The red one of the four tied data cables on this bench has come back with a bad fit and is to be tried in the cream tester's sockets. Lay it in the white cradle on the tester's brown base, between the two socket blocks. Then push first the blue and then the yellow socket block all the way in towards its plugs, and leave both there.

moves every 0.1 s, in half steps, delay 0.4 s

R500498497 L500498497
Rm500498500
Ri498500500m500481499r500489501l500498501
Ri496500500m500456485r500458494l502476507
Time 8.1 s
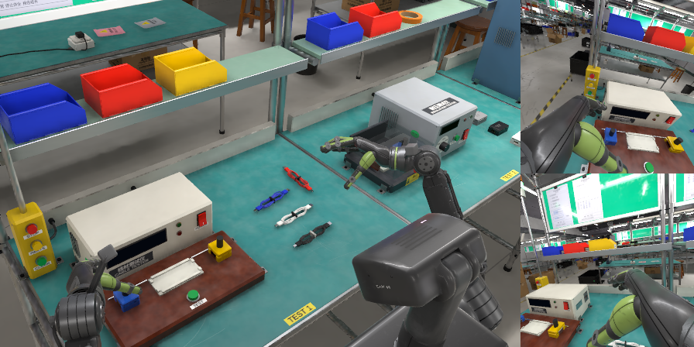C537 R556690507419556481452458577096t515488623i521606624m504606625r487607622l472604602e637734462 L433700419541567563584499446096t515512623i521394624m504394625r487393622l472396602e449728328

Ri495500500m502446462r502437467l506446496
Rm502461457r503452448l507440467
Ri498500500m502484471l504464455
Rl501491467
Rm500499494l500501488
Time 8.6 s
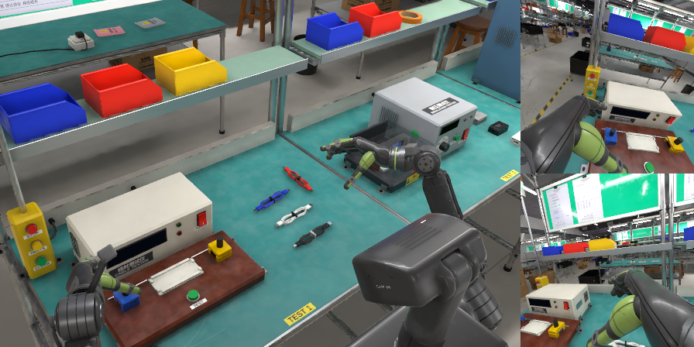C537 R556690507419556481452458577085t515488623i518605624m504570616r487574619l473587608e637734462 L432700418541567563584499446096t515512623i521394624m504394625r487393622l472396602e449728328

Rt500501500i500499500m500500495r500500495l501501494
R503498500496504498500t500512501i500489501
R505498504492508496500t500515501i500487501
R506496505487514490500t500514501i500485501
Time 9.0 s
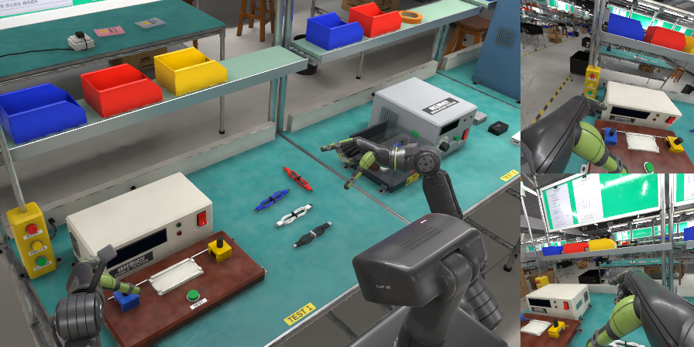C537 R556690507419556481452458577072t515488623i515605624m506543578r490540571l478538564e637734462 L432700418541567563584499446096t515512623i521394624m504394625r487393622l472396602e449728328

R507496510482518486500t500505500i500497500
R510498513476524485500t500511500i500489500m500500499r500501499l500500499
R511498514475526484500t500505500i500495500m500500501r500501500l499500500
R508500514478526484500t500513500i500487500m500500499r500500499l500500499
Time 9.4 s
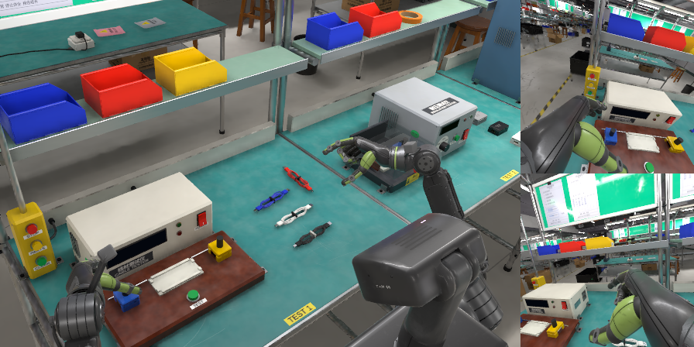C537 R556690508420557482455462581052t515501624i515593625m506543574r490540566l479539560e638733463 L432700418541567563584499446096t515512623i521394624m504394625r487393622l472396602e449728328

R506502515478526484500t500499500i500501500m500500501r500500501l500500501
R506504515477526482500
R506504518478528481500t500495500
R504508519481528482500
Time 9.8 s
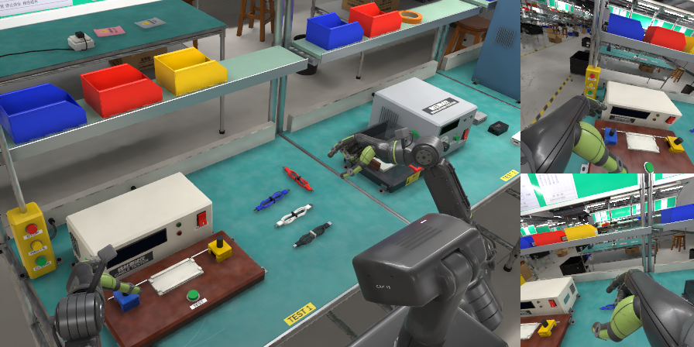C537 R558690511424564485466481592038t515510624i515583625m506543574r490540566l478539559e642724465 L433700418541567563584499446096t515512623i521394624m504394625r487393622l472396602e449728328

R502512519484528482500
R498516521484530482500
R496520525487532482500
R494528529490532483500
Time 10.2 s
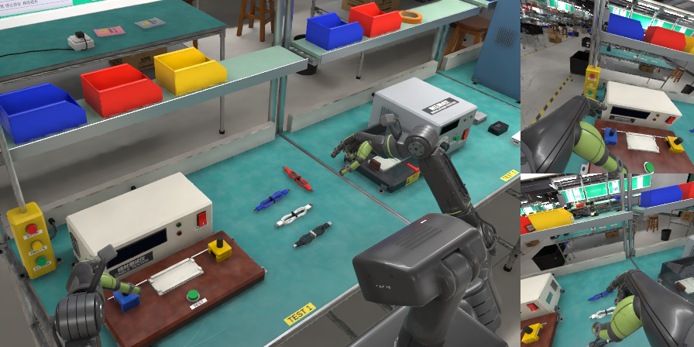C537 R559692515431571489485501599039t515509625i515584625m506543575r490540567l479539560e641716469 L433700418541567563584499446096t515512623i521394624m504394625r487393622l472396602e449728328

R494536532492534483500
R493544538495536486500
R491554544499536488500
R488564551505536494500
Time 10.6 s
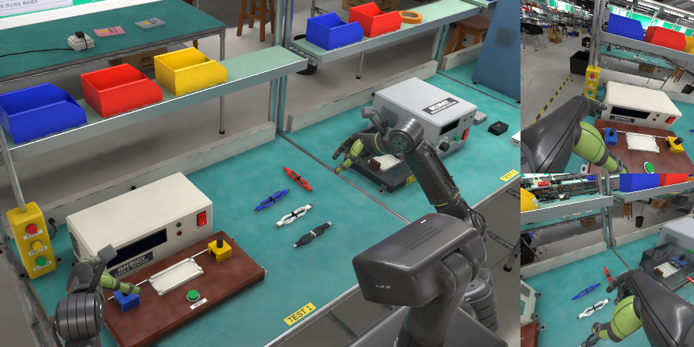C537 R559697521439579496509512599040t515509625i515584625m506543575r490540567l479539560e635712473 L432700418541567563584499446096t515512623i521394624m504394625r487393622l472396602e449728328

R486574555512536499500 L502498499
R488580561515536504500
R491584564519532508500
R494584562522528513500
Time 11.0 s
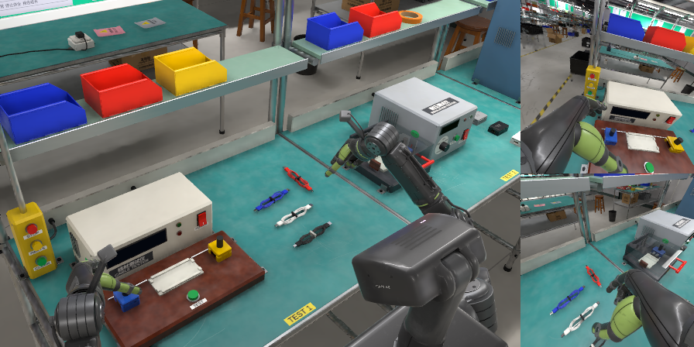C537 R557708531447584508535513593040t515509625i515584625m506543575r490540567l479539560e628712475 L432700418541567563584499446096t515512623i521394624m504394625r487393622l472396602e449728328

R497580562525526516500
R498570554522520516500
R500552540517514512500e494526489
R501528522512510509500
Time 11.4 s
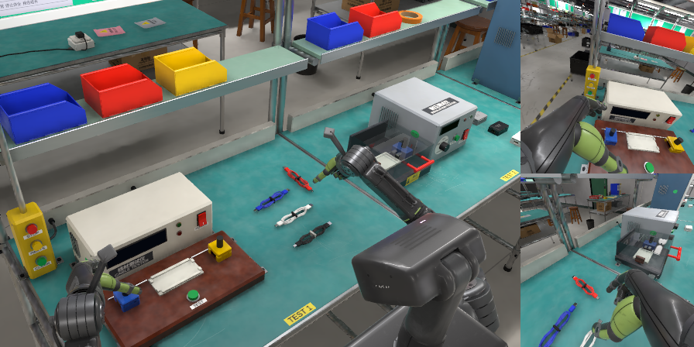C537 R555726545449580531557505582040t515509625i515584625m506543575r490540567l479539560e623720474 L432700418541567563584499446096t515512623i521394624m504394625r487393622l472396602e449728328

R503510508
hold
hold
hold
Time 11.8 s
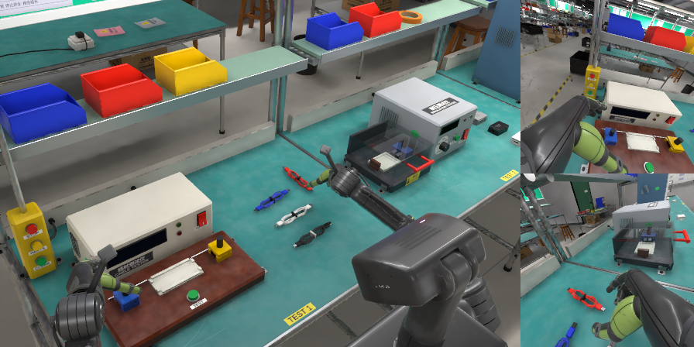C537 R554739556447569548567500574040t515509625i515584625m506543575r490540567l479539560e622729470 L433700419541567563584499446096t515512623i521394624m504394625r487393622l472396602e449728328

hold
hold
R502494499
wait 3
R490502517498500497500t500501500i500499500
R479508538495500494500t500509500i500491500m500500499r500500499l500500499
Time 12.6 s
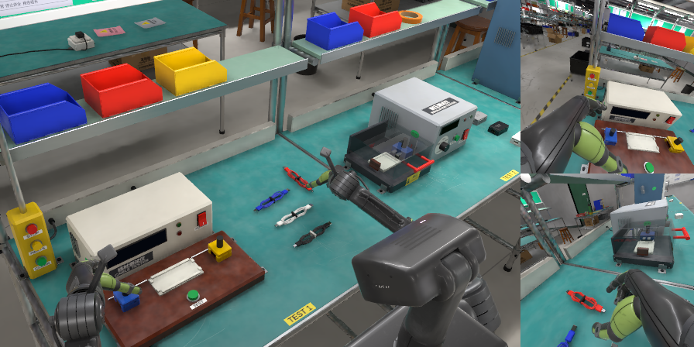C537 R555740557447568550568500573040t515509625i515584625m506543575r490540567l479539560e622730470 L433700418541567563584499446096t515512623i521394624m504394625r487393622l472396602e449728328

R465516561492500493500t500504500i500496500
R459522576491500492500t500511499i500490499m500500499r500500499
R461526569491500492500t500499500i500502500m500500501l501500500
R470528553494500492500m500500501
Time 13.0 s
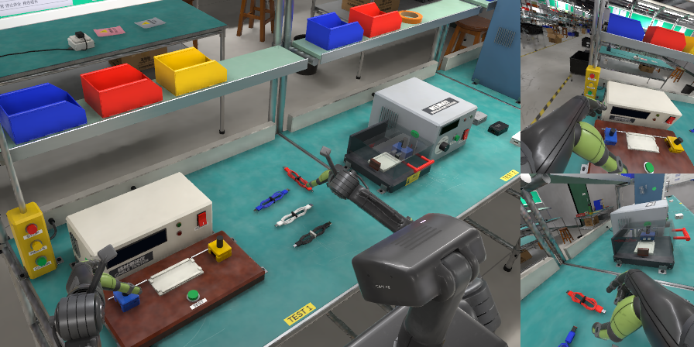C537 R554740558447569549568500573039t515509625i515584625m506543575r490540567l479539560e620729471 L433700418541567563584499446096t515512623i521394624m504394625r487393622l472396602e449728328

R481530534r500500501
R488530521
R496520511
hold
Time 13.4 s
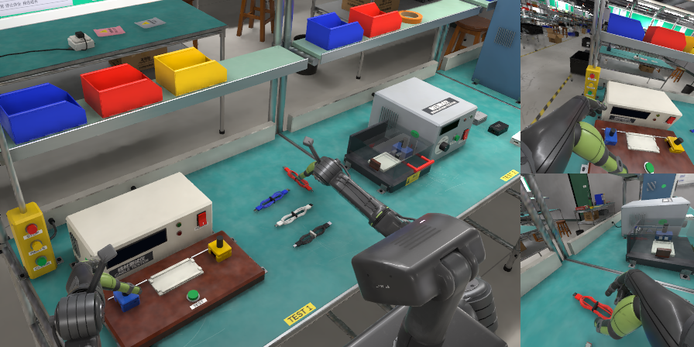C537 R546745573451575544568501574026t515518624i515576625m506543574r490540566l479539559e601723474 L432701419541567563584499446096t515512623i521394624m504394625r487393622l472396602e449728328

hold
hold
hold
hold
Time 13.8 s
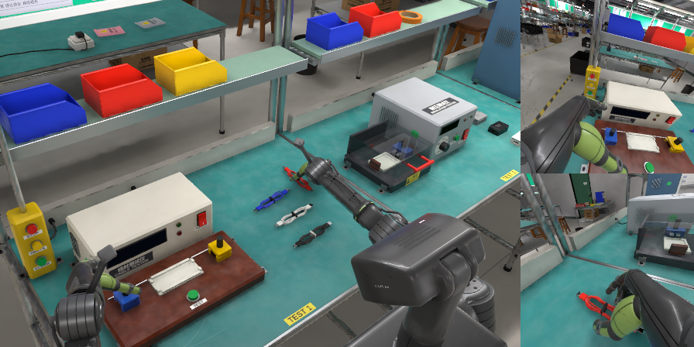C537 R543751578453577543568500574033t515514625i515580625m506543575r490540566l479539559e591718474 L432700418541567563584499446096t515512623i521394624m504394625r487393622l472396602e449728328

hold
R503498498
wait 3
R502504499
R502510499t500506500i500495500
R502510499500498500500
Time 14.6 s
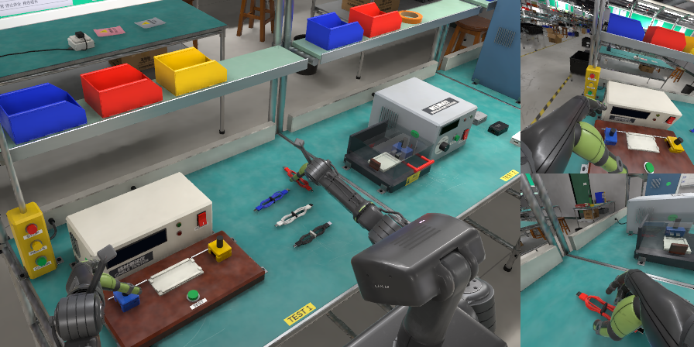C537 R543751578453577544568500573033t515514625i515580625m506543575r490540566l479539559e591718474 L432700418541567563584499446096t515512623i521394624m504394625r487393622l472396602e449728328

R502506499t500506500i500495500
R502502499500500500500t500501500i500499500
Rt500507499i500492499m500500498r500500499l500500499
Rt500502500i500497500m500500499l500500501
Rt500509498i500491498m500500499l500500499
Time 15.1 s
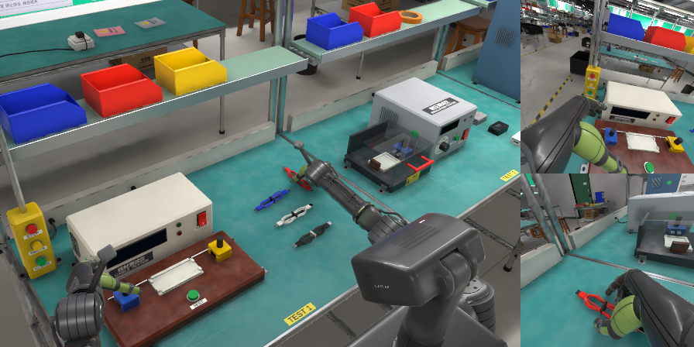C537 R543753579453577543567500574027t515518625i515576625m506543575r490540566l479539559e590719474 L432700418541567563584499446096t515512623i521394624m504394625r487393622l472396602e449728328

Rt501518496i502483496m500500497r500500497l500500498
Rt502525493i503476493
Rm500500497r500500497l501500497
Rt503525493i503475493m500500497r500500497
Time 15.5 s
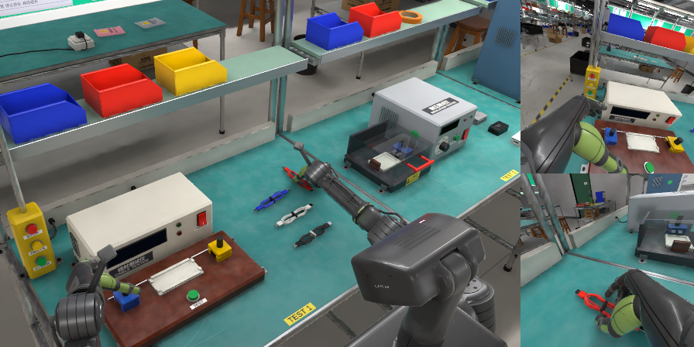C537 R543754579453577543567500574022t515521625i515573625m506543573r490540566l479539559e590719474 L432700418541567563584499446096t515512623i521394624m504394625r487393622l472396602e449728328

Rm500500497l501501498
Rm500500497r500500497l500500498
R503494498
R501474494m500500497r499500497l500500498
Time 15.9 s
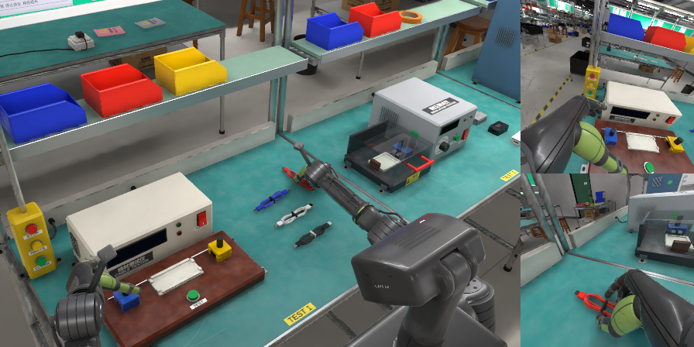C537 R543754579453577543567500574019t515523624i515571625m506543570r490540563l479539557e590719474 L432700418541567563584499446096t515512623i521394624m504394625r487393622l472396602e449728328

R496452485500496500500
R486444461500486503500e545512504
R475452434501478504500m500501498r500501499l500501499e564526499
R467462415501470504500
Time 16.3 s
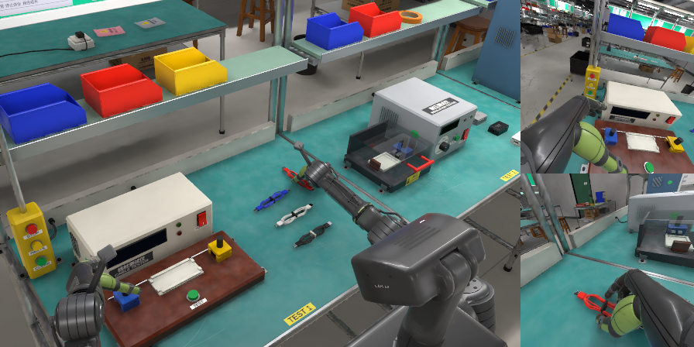C537 R543753579453577543567500574019t515523624i515571625m506543567r491540559l479539554e590719474 L432700418541567563584499446096t515512623i521394624m504394625r487393622l472396602e449728328

R462470406501466504500
R460474403501466504500m500501500r500501499l500501499
R460476403499466506500
R460476403499466506500e538512494
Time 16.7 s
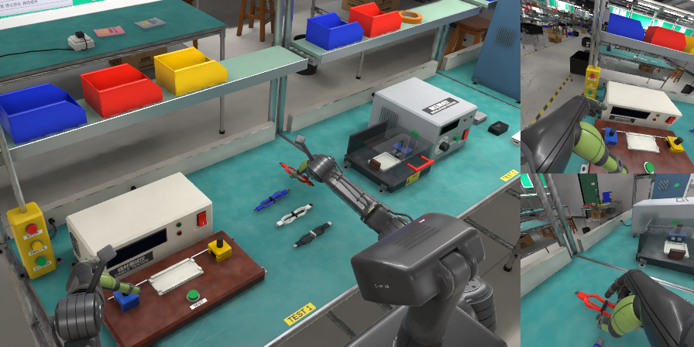C537 R540743571448576539561500579019t515523624i515571625m506544564r490540557l479540552e599722474 L432700418541566563584499446096t515512623i521394624m504394625r487393622l472396602e449728328

R460474403502466506500r500502499l500501500
R460474403499466506500
R458474404499464506500
R457476402499464506500
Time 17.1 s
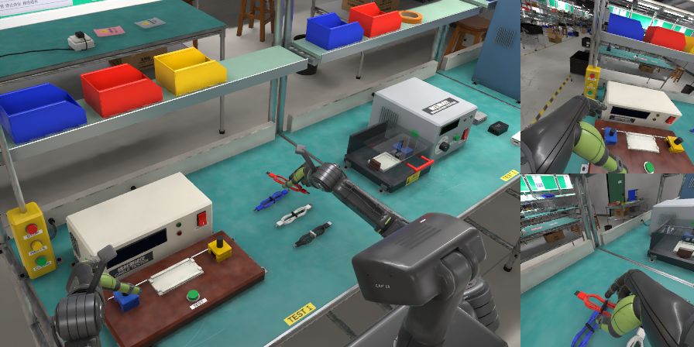C537 R531738550438574526540501592020t515523624i515571625m506545563r490541556l478541551e610728472 L432700418541567563584499446096t515512623i521394624m504394625r487393622l472396602e449728328

R457476402501466504500
R458474404502466506500e502500499
R457474405500466507500e498498501
R455474406499466506500
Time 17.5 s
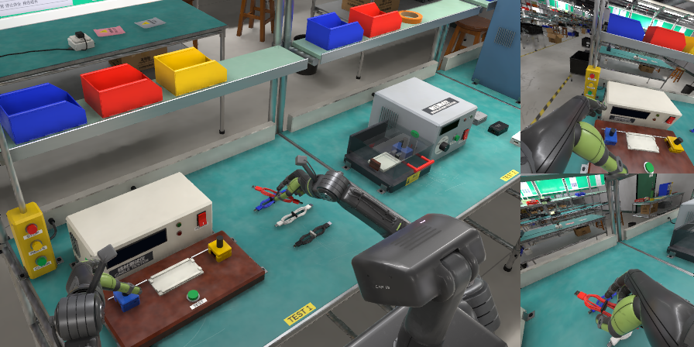C537 R522733529430571510516502599020t515523624i515571625m506545563r490543556l478542551e616730471 L433700418541567563584499446096t515512623i521394624m504394625r487393622l472396602e449728328

R449478408500464503500
R441480411501464502500
R433484417503464500500
R427486425503466500500
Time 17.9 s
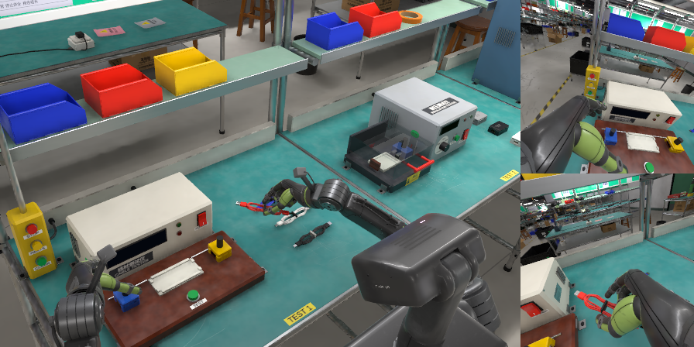C537 R512728508427568493492501600020t515523624i515571625m506545563r490543556l478542551e616730471 L432700418541566563584499446096t515512623i521394624m504394625r487393622l472396602e449728328

R420490430502466499500
R414494435503466498500
R410498440503466498500e419478495
R408500444504466495500
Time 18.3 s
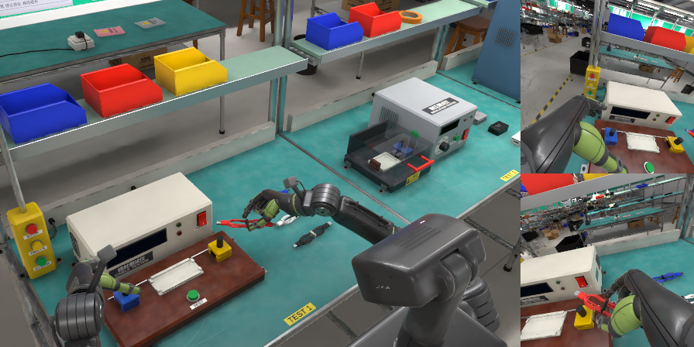C537 R499724488431568475466500594020t515523624i515571625m506545563r490543556l478542551e607731471 L432700418541567563584499446096t515512623i521394624m504394625r487393622l472396602e449728328

R409502448504468495500
R413520457505474494500
R422540469507480492500
R445548486508488494500
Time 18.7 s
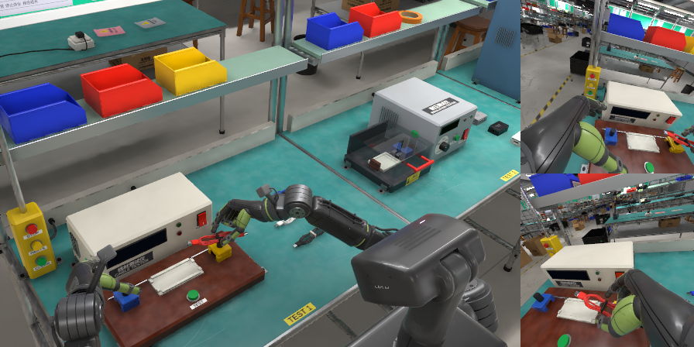C537 R481723473441570459443499582020t515523624i515571625m506545563r490543556l478542551e591728470 L432701418541567563584499446096t515512623i521394624m504394625r487393622l472396602e449728328

R470546500506496495500
R491528504
hold
R503498500501500502500
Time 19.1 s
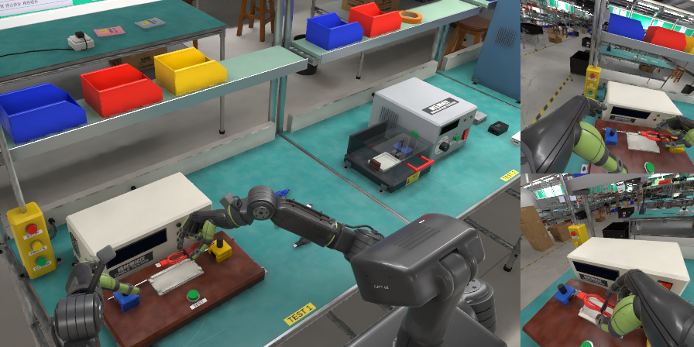C537 R462728463454574451427500568020t515523624i515571625m506545563r490543556l478542551e573723466 L432701418541566563584499446096t515512623i521394624m504394625r487393622l472396602e449728328

hold
hold
R500514500
R499530498
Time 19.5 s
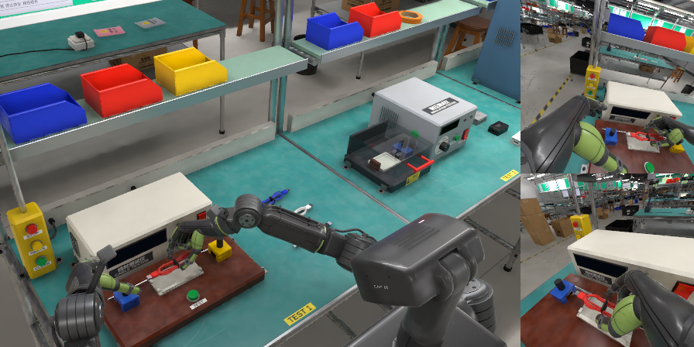C537 R458735463457577452426500567020t515523624i515571625m506545563r490543556l478542551e569724463 L432700418541567563584499446096t515512623i521394624m504394625r487393622l472396602e449728328

R499532498
R500522500
R502518499
R503516498t502519495i503481495
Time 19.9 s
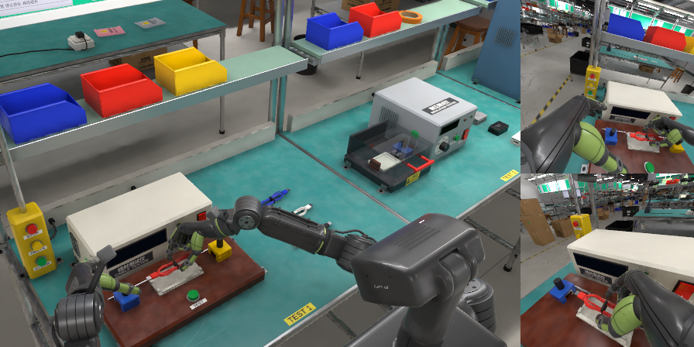C537 R457737463457577452425500567020t515523624i515571625m506545563r490543556l478542551e569725463 L432700418541566563584499446096t515512623i521394624m504394625r487393622l472396602e449728328

Rt501507499i501494499
R503500500t500499500i500501500
Rt500497500i500503500
Rt500495500i500504500
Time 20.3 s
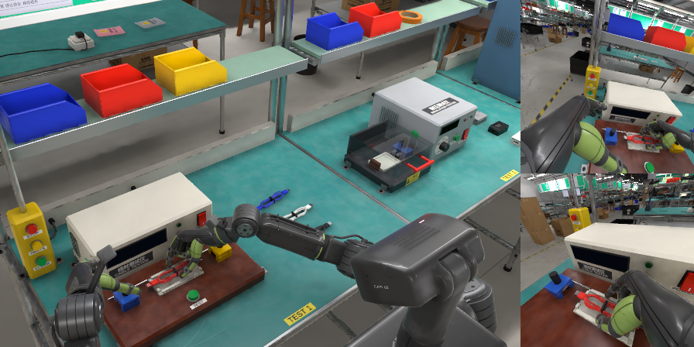C537 R457743463457577452425500567020t515523624i515571625m506545563r490543556l478542551e569728462 L432701418541566563584499446096t515512623i521394624m504394625r487393622l472396602e449728328

Rt500494500i500505500m500499505r500498504l501498503
Rt500496500i500503500m500500506l500499503
Ri500501500m500500506r500498507l500499504
Rm500500505r500500504
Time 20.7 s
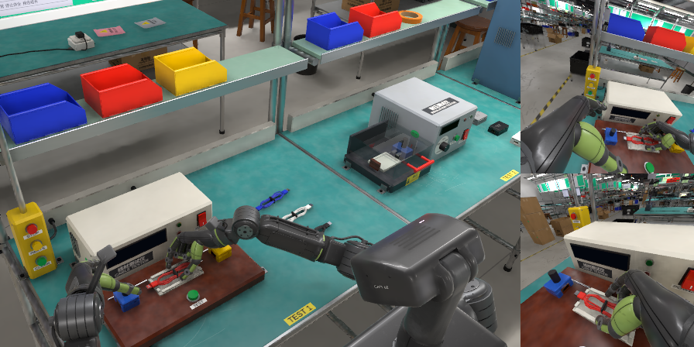C537 R457743463457577452425500567024t514521624i515574625m506545563r490543556l478542551e570728461 L432700418541566563584499446096t515512623i521394624m504394625r487393622l472396602e449728328

Rm500499505r500500504
Rl500500502
Rr500500502
Rr500500502
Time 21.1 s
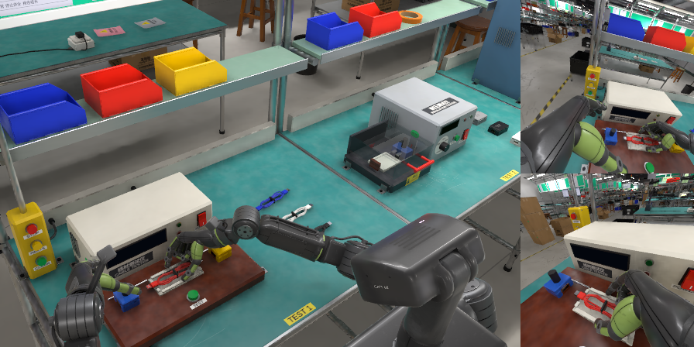C537 R457743463457577452425500567030t514516624i515578625m506545570r490541562l478541555e570728461 L432700418541566563584499446096t515512623i521394624m504394625r487393622l472396602e449728328

R502494499r500499502l501499503
R500478497500502500500
R494462492498504501500t501505500i500495500
R475462476495508506500
R454474459490514510500t500505500i500495500
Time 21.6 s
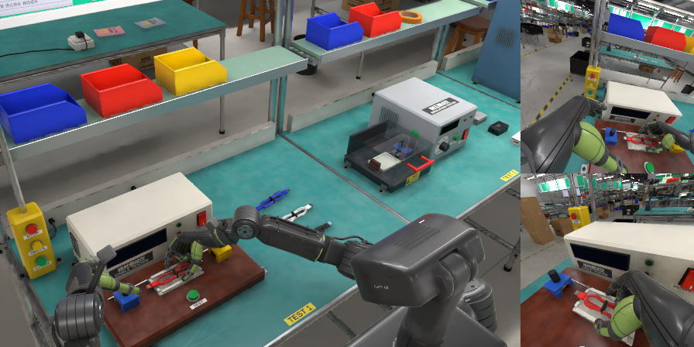C537 R457743463457577452425500567030t514516624i515578625m506544574r490541566l478540557e570728462 L432701418541566563584499446096t515512623i521394624m504394625r487393622l472396602e449728328

R440484447488518511500t500501500i500499500e455502466
R434490442488518511500t501506499i501493499r500500499l500500499e450500460
R434496442490514510500t500502500i500498500e451486464
R439498445495508506500t501508499i501491499m500500499r500500499e453470470
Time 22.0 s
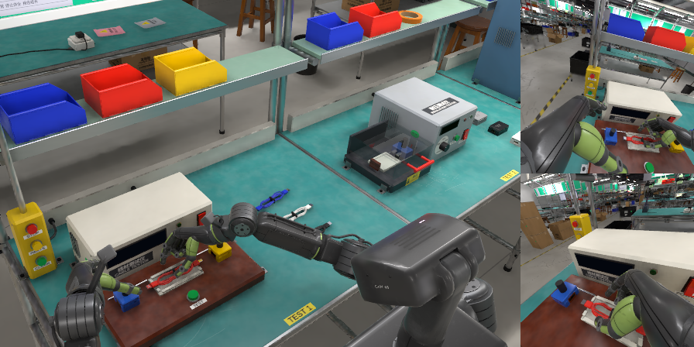C537 R452737460453574452429499570024t515520624i515573625m506544574r490540567l479539560e567726461 L432700418541566563584499446096t515512623i521394624m504394625r487393622l472396602e449728328

R454500459498504504500t500498500i500501500m500500501e463466480
R470502473t499498500i499502500m500500501l500500501e473470488
R486500488t499497501r500500501
hold
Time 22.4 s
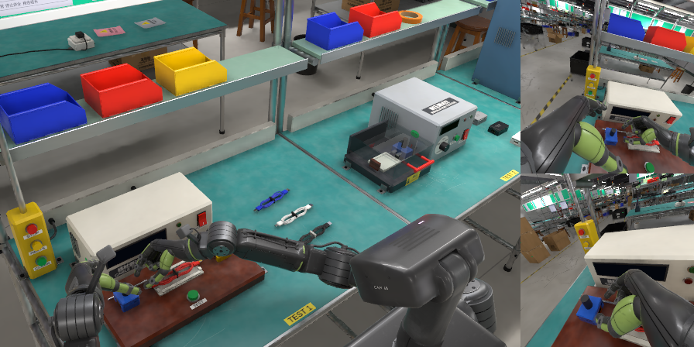C537 R437736447442566452437501577018t515524624i516569625m506544574r490540566l479539559e557726453 L432700418541566563584499446096t515512623i521394624m504394625r487393622l472396602e449728328

hold
hold
hold
hold
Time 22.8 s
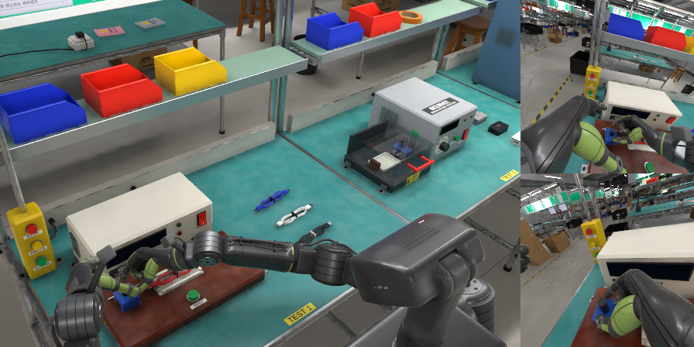C537 R431736442441566453438500578019t515523624i515570625m506544574r490540566l478539560e551720450 L432701418541566563584499446096t515512623i521394624m504394625r487393622l472396602e449728328

hold
hold
R504498502
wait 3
R499496496t500505499i500498500r500500499
R495498494t501514497i501490498m500500497r500500498l501500498e493488498
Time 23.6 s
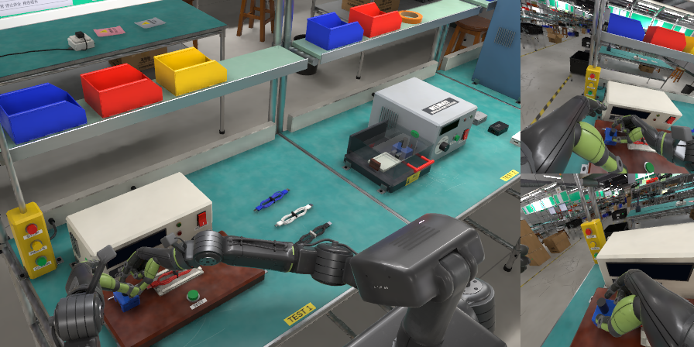C537 R431736443441566453438500578019t515523625i515570625m506544574r490540566l478539560e551720450 L432701418541566563584499446096t515512623i521394624m504394625r487393622l472396602e449728328

R495498494t500506500i500496500m500499500r499500500l501500500e493482500
Ri500498501m500500501r500500501e494486502
R502496499t501500500i500499500m500500501r500500501
Rt501515495i502485495m500501498r500501498l500500498
Rt503525490i504475490m500500497r500500497
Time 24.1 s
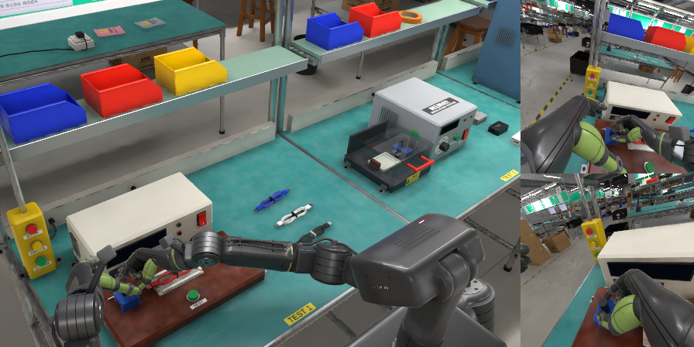C537 R430736442441566453437500578007t515531623i516564624m506544573r490540565l479539559e550719450 L432701418541566563584499446096t515512623i521394624m504394625r487393622l472396602e449728328

Rt503526490i504476490m500500497r500500497l500500497
Rt503528488i505474488m500500497r500500497
R504496502m500500497r500500497l501501498
R510494507m500500497r500500497l501501498
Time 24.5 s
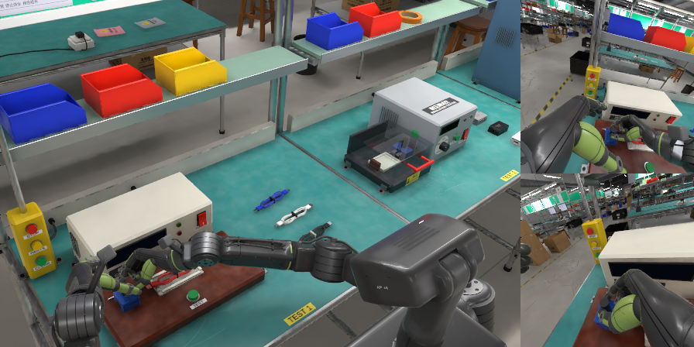C537 R430736442441566453438500578004t515533623i516561624m506544573r490540565l479539559e550717451 L432701418541566563584499446096t515512623i521394624m504394625r487393622l472396602e449728328

R521496514m500500497r500500497l500501498e516492521
R528496521e523486530
R532496523m500500497r500501497l500500498e526494528
R532496523e522500523
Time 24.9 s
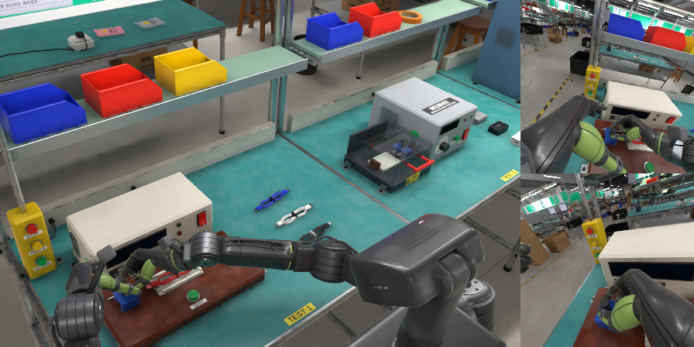C537 R430736442441566453437500578003t516534623i516560624m506544569r490540561l479540556e550717451 L432701418541566563584499446096t515512623i521394624m504394625r487393622l472396602e449728328

R528496521m500501497l500501498
R526496518
R521496514r499501499l500501498
hold
